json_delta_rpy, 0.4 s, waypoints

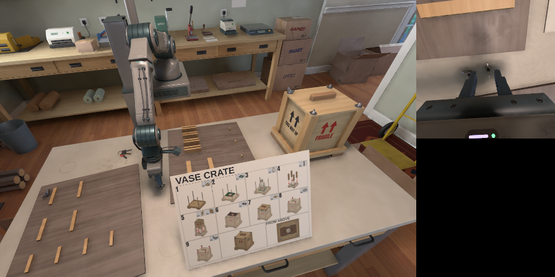R -41 -625 59, -1 1 -100, -4 -100 0, 34. Base. Camera 57 -1146 687, 15 74 -66, 98 -22 -3

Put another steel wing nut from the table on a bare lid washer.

{"arm": {"position": {"x": -8.6, "y": -3.8, "z": -3.9}, "rotation": {"roll": -0.3, "pitch": 0.3, "yaw": 1.8}}}
